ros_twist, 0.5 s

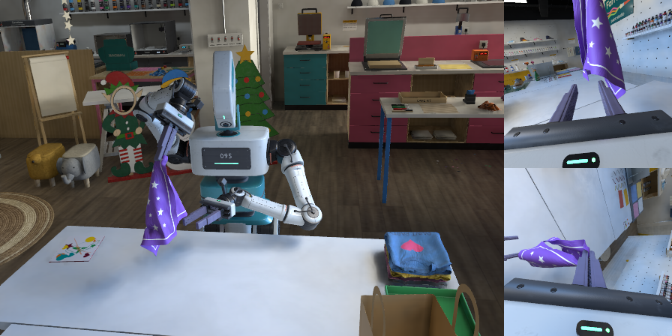R 606 -114 1249, 69 -19 -69, 53 -52 67, 3. L 537 -50 988, 90 -43 2, -43 -90 -1, 48. Base. Camera 1928 372 1725, -92 -14 -35, -13 99 -4

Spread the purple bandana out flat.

right_twist: {linear: {x: -0.002, y: 0.002, z: 0.000}, angular: {x: 0.01, y: 0.00, z: -0.24}}
right_gripper: {position: 0.004}
left_twist: {linear: {x: 0.009, y: -0.014, z: -0.005}, angular: {x: -0.05, y: -0.08, z: 0.11}}
left_gripper: {position: 0.045}
cmd_vel: {linear: {x: 0.000, y: 0.000}, angular: {z: 0.000}}
